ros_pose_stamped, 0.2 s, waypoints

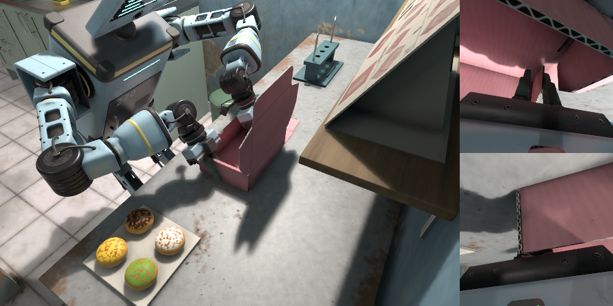R 574 -141 23, 56 -1 -83, 2 100 0, 9. L 609 82 32, 48 11 -87, -18 98 2, 22. Camera 940 -627 657, -41 61 -67, 85 53 -3
right_pose: {position: {x: 0.5740, y: -0.1413, z: 0.0234}, orientation: {x: 0.010, y: 0.956, z: -0.002, w: 0.295}}
right_gripper: {position: 0.0091}
left_pose: {position: {x: 0.6089, y: 0.0817, z: 0.0319}, orientation: {x: -0.084, y: 0.963, z: 0.035, w: 0.253}}
left_gripper: {position: 0.0216}

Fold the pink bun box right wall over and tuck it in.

right_pose: {position: {x: 0.5786, y: -0.1419, z: 0.0083}, orientation: {x: 0.014, y: 0.953, z: -0.002, w: 0.301}}
right_gripper: {position: 0.0000}
left_pose: {position: {x: 0.6020, y: 0.0852, z: 0.0782}, orientation: {x: -0.067, y: 0.977, z: 0.029, w: 0.203}}
